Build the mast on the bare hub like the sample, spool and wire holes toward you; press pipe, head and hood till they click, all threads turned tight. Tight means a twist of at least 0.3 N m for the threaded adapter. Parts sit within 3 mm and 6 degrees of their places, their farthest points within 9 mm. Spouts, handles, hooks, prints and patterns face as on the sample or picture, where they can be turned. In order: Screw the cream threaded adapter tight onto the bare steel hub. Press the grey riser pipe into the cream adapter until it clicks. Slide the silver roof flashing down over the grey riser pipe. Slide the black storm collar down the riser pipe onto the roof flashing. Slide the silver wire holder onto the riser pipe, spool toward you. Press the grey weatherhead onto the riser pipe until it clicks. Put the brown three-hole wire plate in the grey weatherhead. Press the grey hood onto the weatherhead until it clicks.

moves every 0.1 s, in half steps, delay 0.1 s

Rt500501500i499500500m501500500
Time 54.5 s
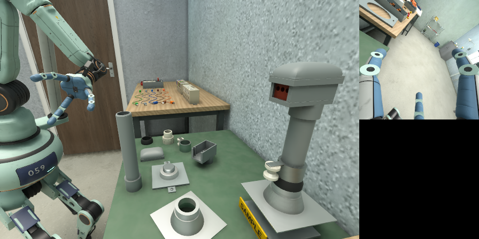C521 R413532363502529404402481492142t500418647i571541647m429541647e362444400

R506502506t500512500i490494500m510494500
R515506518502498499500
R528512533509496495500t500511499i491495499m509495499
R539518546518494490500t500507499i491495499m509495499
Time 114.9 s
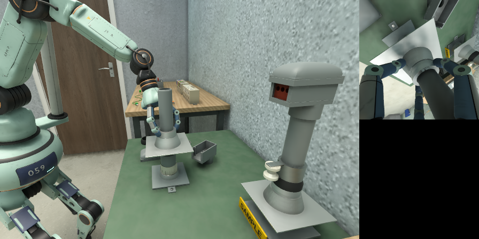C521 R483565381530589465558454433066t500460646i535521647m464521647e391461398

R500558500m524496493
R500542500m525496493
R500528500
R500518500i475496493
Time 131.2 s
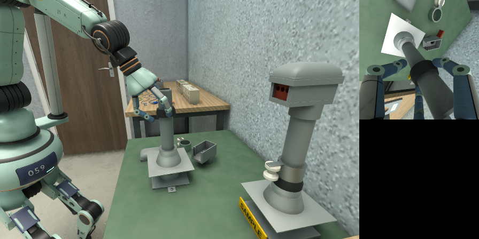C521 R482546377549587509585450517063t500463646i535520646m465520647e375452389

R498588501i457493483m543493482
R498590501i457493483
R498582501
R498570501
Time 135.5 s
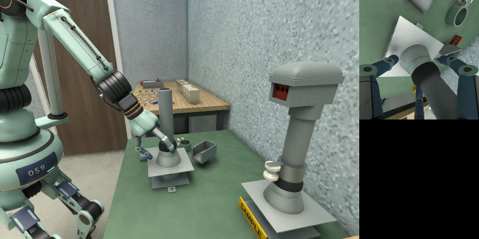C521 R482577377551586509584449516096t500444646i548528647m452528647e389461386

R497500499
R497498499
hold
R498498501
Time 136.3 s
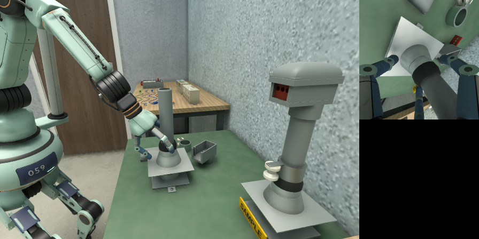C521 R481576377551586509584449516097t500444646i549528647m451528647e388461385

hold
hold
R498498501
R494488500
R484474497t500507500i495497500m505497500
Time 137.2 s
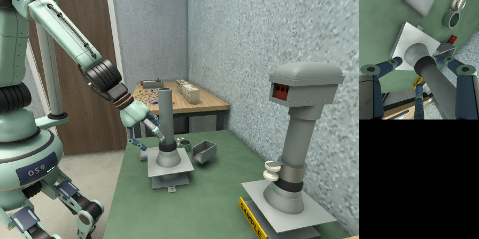C521 R474566376551586510584448515078t500454646i541524647m459524647e379454387

R468484580510512509500t500506500i492495499m508495499
R500500595510514509500t500499500i502501500m498501500
R533512592507514508500
R554516585504516505500t500495501
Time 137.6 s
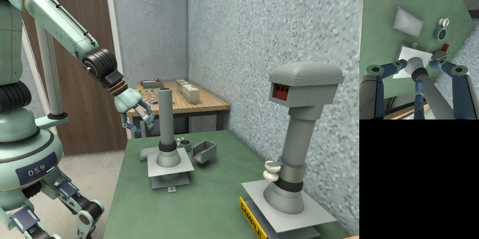C521 R468562396546588511588453503062t500459646i533519646m467519646e374450394

R566522577501516504500
R570528571499518504500
R571538567497518505500
R571548561497518505500
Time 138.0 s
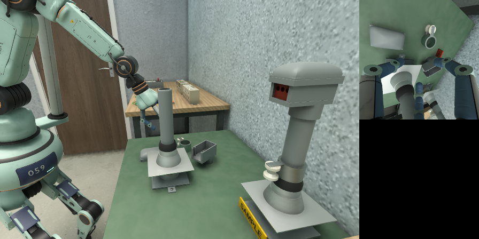C521 R480567410544590506590457494071t500456647i537522646m463522646e384456399

R568558551496520506500
R563562544494520508500
R550560536495518510500
R535552524497514509500
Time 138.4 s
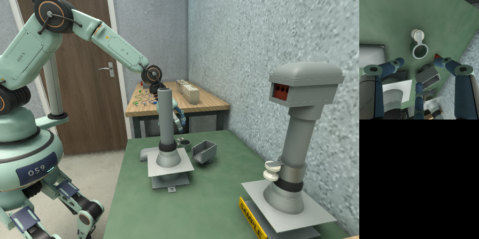C521 R495579422538592497591462482071t500456647i538522646m462522646e401471407

R521538512496512508500
R510524505497508505500
hold
hold
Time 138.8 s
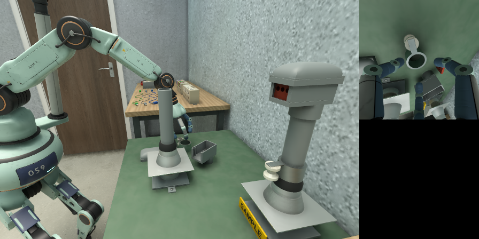C521 R500588425531595491591467475071t500456647i538522646m462522646e409481412

R500500500
hold
hold
hold
hold
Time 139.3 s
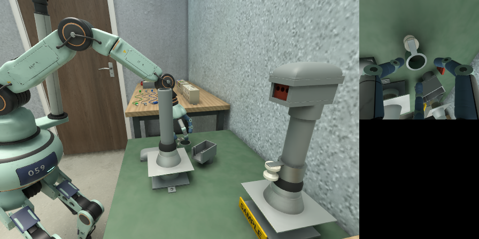C521 R500588426531595491591467475071t500456647i538522646m462522646e409482412

hold
R500506500
R500516500
R500528500
R500540500
R500540500
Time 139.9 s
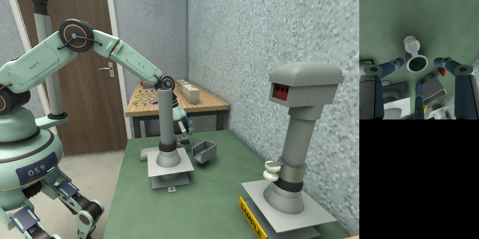C521 R500592426531595491591467475071t500456647i538522646m462522646e410484412

R500534500t500501499
R500524500t500505499i495497500m505497500
R502514499t500502500i498499500m502499500
Rt500504500i495497500m505497500
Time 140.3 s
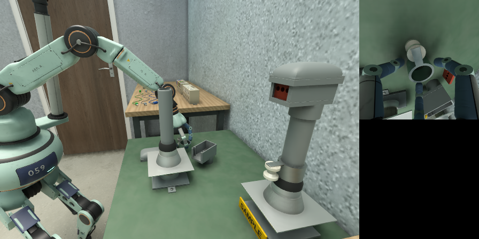C521 R500599426531595491591467475067t500459646i536521646m464521646e412488413

Rt500499500i501500500m499500500
R498500501t500505500i496497500m505497500
Rt500511500i490494500m510494500
hold
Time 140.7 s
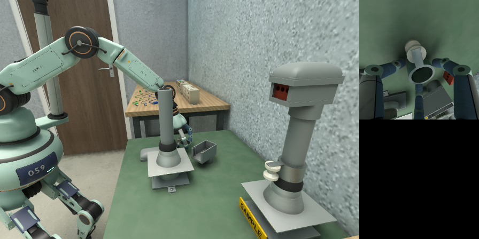C521 R500600425532595491591467475063t500460646i534519646m466520646e412488413

Rt500499500i499500500m501500500
Rt500500499i494498498m506498498
Rt500505497i489495495m512495495
Rt500508497i486493495m514493495
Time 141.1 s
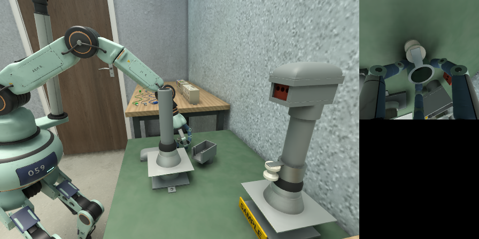C521 R500600426532594491591467475055t500466646i532517647m469517647e412488413

hold
hold
R500486500i487495496
R499468498
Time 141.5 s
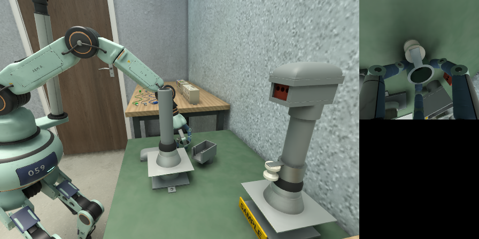C521 R500600425531595491591467475052t500467645i531516646m470516646e412488413

R497440492500494500500
R497416484501488502500m513495496
R493406473500478506500
R490400465501472508500
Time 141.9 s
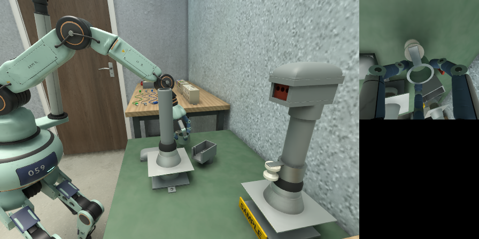C521 R499586423531595493593468481051t500467645i531516646m470516646e408481411

R489398461503468508500
R490402463502466506500
R490400463502464506500
R490402465504464505500i487496496m513496496
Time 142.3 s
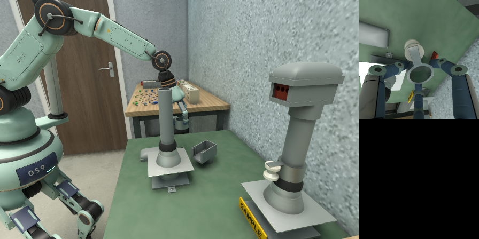C521 R497564415527596502596473504051t500467645i531515646m470516646e401470404

R492398469506464504500
R490398470505464503500
R489402468504466501500
R490400463504464499500
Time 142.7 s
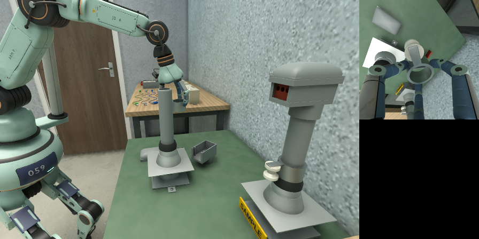C521 R495542409523596512592474529051t500468645i531516646m470516646e395465399

R489404460504464499500
R487410454504466499500i486497496
R483416442503464497500
R479428431501464496500
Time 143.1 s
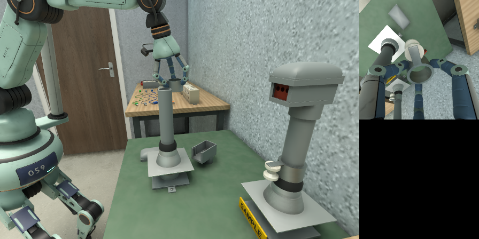C521 R492521399521596521580471552051t500468645i531516646m470516646e392462394

R476448422500466494500
R474468416500466494500
R478496429498468494500
R485518448498470494500
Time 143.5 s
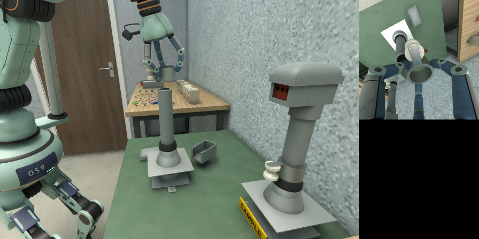C521 R486512381519594527560467573051t500468645i531516646m470516646e390462386

R491524473499478496500
R497520491497488499500
R499510498498494501500
hold
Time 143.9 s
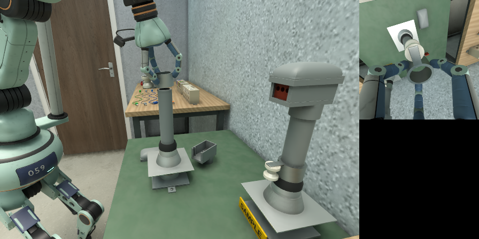C521 R485516377518594528551467580051t500468645i531516646m470516646e390463384

hold
hold
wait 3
R500500500496500501500
R503502501493500504500
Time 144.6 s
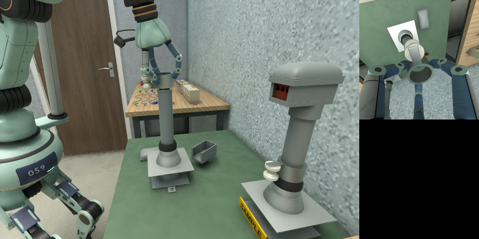C521 R485516377518595528551467580051t500468645i531516646m470516646e390463384

R503506503492500507500m513496496
R503508501492500507500
R500508500495500504500
R498508501i486497496
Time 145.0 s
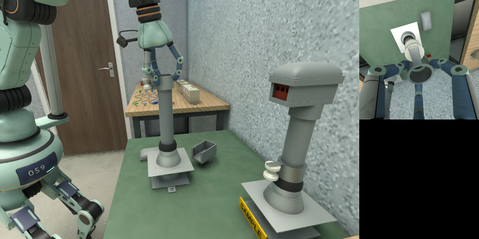C521 R485517377514596522552474581051t500468645i530516646m470516646e392465385

R498508501
R500506500m514497496
R500506500
hold
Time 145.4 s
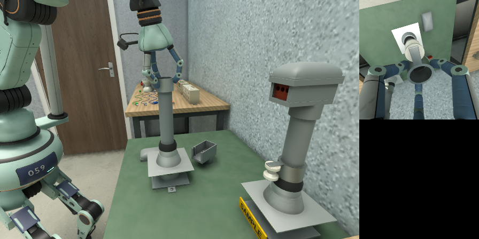C521 R485519377513597522552474582051t500468645i530516646m470516646e392464385

Rm514496496
hold
hold
R500510500t500504499i488498497m512497497
R500526500t500503499i489498497m511498497
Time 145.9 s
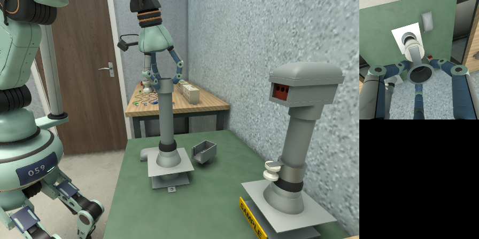C521 R485520377514597522552474582051t500468645i530516646m470517646e392464385

R499544498505500496500t500502500i490499498m510498498
R499558498512500492500m509498498
R497562497521500487500t500501500i491499498
R496562495528500482500i490499498
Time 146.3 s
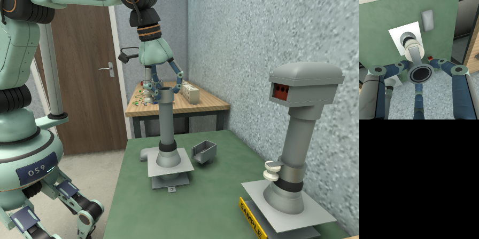C521 R485529377516595526551470580052t500467646i531517646m470517646e391464384

R496558495529500480500m509498498
R496556495528500482500i491498498m508498498
R497564497521500487500
R499574498512502492500
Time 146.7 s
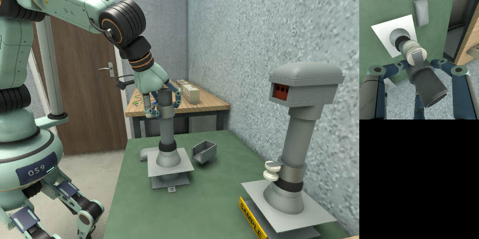C521 R485541376528585544545448572054t500466646i531518647m469519647e389463380

R500576500504502499500
R501568502497500503500m508495498
R501556502494500502500
R501542502496500501500
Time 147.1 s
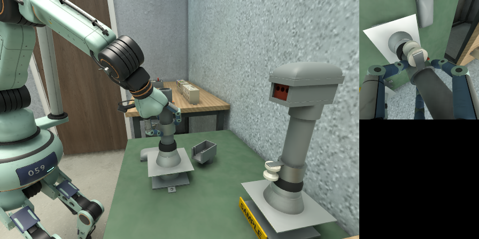C521 R485557376530583547545444570055t500466645i531519647m469520647e393467377

R501530502
R501522502i492495497m508493497
hold
hold
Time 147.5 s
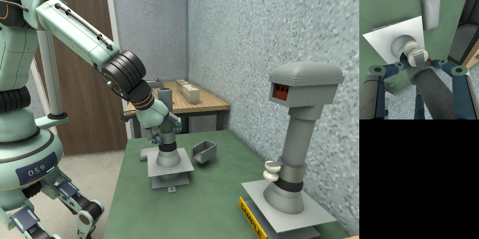C521 R485563376530583546545445571055t500467646i531519647m469520647e394470377

hold
R500500500500500500500
hold
hold
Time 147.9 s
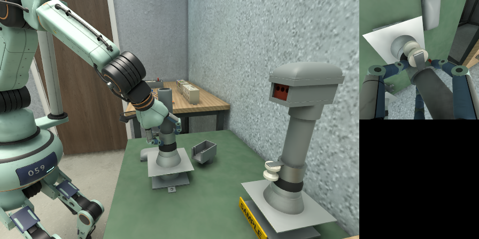C521 R485563376530583546545445570055t500466646i531519647m469519647e394470376

hold
R500500500500500500500
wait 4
Rt500502500i492495498m507493497
hold
hold
Rt500501500i494495498m506494498
Ri498498499m502498499
Rt500499500i501501500m499501500
Rt500497500i503502500m497502500
Rt500495500i504503500m496502500
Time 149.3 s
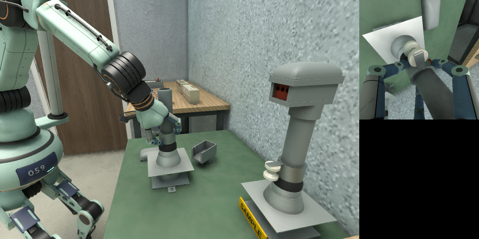C521 R485563376530583547545445570057t500466646i532519647m468519647e394470376

Rt500492501i506503500m494503500
Ri504502500m496502500
hold
Rt500498500i501500500m499500500
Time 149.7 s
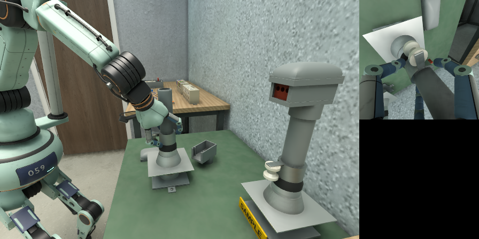C521 R485563376530583547545445570070t500458647i537522647m462522647e394470376

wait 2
R497490497496500501500
R492476490t500495500i504502500m496502500
R484454476498502501500
R475432464498504501500
